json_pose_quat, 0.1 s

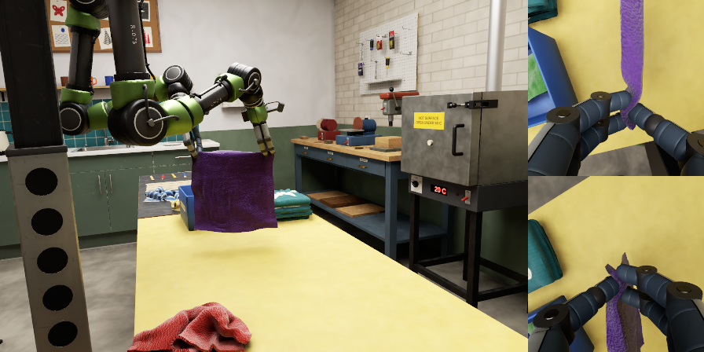R 493 -89 1101, 25 -6 -97, -56 -82 -10, 0, tips 0 -4 145, 12 8 147, -12 10 146. L 308 42 1100, 25 -6 -97, -57 -82 -9, 0, tips 0 19 143, 12 5 144, -12 5 144. Base. Camera -122 -1122 1227, 49 85 -17, 86 -51 -4
{"right": {"position": [0.493, -0.089, 1.101], "rotation": [0.009, -0.945, 0.299, -0.132], "gripper": 0.000, "thumb": [0.000, -0.004, 0.145], "index": [0.012, 0.008, 0.147], "middle": [-0.012, 0.010, 0.146]}, "left": {"position": [0.308, 0.042, 1.100], "rotation": [0.009, -0.945, 0.300, -0.131], "gripper": 0.000, "thumb": [0.000, 0.019, 0.143], "index": [0.012, 0.005, 0.144], "middle": [-0.012, 0.005, 0.144]}, "base": [0.000, 0.000, 0.000]}

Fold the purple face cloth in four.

{"right": {"position": [0.493, -0.088, 1.101], "thumb": [0.000, 0.022, 0.129], "index": [0.012, -0.013, 0.136], "middle": [-0.012, -0.010, 0.137]}, "left": {"rotation": [0.009, -0.945, 0.301, -0.130], "thumb": [0.000, 0.000, 0.135], "index": [0.012, 0.018, 0.135], "middle": [-0.012, 0.019, 0.136]}}
